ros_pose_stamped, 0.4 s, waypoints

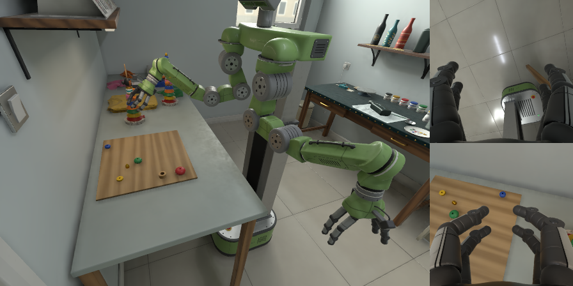R 591 -235 217, 67 19 -72, 28 -96 1, 36, tips 18 -26 147, 18 26 146, -18 26 147, -18 -26 147. L 29 660 124, -2 19 -98, 93 -36 -9, 126, tips 18 74 147, 18 -74 147, -18 -74 147, -18 74 147. Base. Camera 556 833 664, -31 -77 -56, -94 35 4
right_pose: {position: {x: 0.5907, y: -0.2352, z: 0.2167}, orientation: {x: -0.917, y: -0.135, z: -0.372, w: 0.050}}
right_gripper: {position: 0.0357}
right_thumb: {thumb_x: 0.0184, thumb_y: -0.0260, thumb_z: 0.1468}
right_index: {index_x: 0.0184, index_y: 0.0257, index_z: 0.1464}
right_middle: {middle_x: -0.0184, middle_y: 0.0257, middle_z: 0.1468}
right_ring: {ring_x: -0.0184, ring_y: -0.0257, ring_z: 0.1468}
left_pose: {position: {x: 0.0290, y: 0.6596, z: 0.1237}, orientation: {x: -0.822, y: -0.562, z: -0.043, w: 0.084}}
left_gripper: {position: 0.1261}
left_thumb: {thumb_x: 0.0184, thumb_y: 0.0740, thumb_z: 0.1466}
left_index: {index_x: 0.0184, index_y: -0.0741, index_z: 0.1465}
left_middle: {middle_x: -0.0184, middle_y: -0.0741, middle_z: 0.1465}
left_ring: {ring_x: -0.0184, ring_y: 0.0741, ring_z: 0.1465}
base: {forward: 0.0000, left: 0.0000, turn_left: 0.000}

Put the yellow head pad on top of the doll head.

right_pose: {position: {x: 0.6344, y: -0.1042, z: 0.1633}, orientation: {x: -0.897, y: -0.105, z: -0.427, w: 0.043}}
right_gripper: {position: 0.0354}
right_thumb: {thumb_x: 0.0184, thumb_y: -0.0260, thumb_z: 0.1472}
right_index: {index_x: 0.0184, index_y: 0.0260, index_z: 0.1467}
right_middle: {middle_x: -0.0184, middle_y: 0.0261, middle_z: 0.1470}
left_pose: {position: {x: 0.0290, y: 0.6595, z: 0.1237}, orientation: {x: -0.822, y: -0.562, z: -0.043, w: 0.085}}
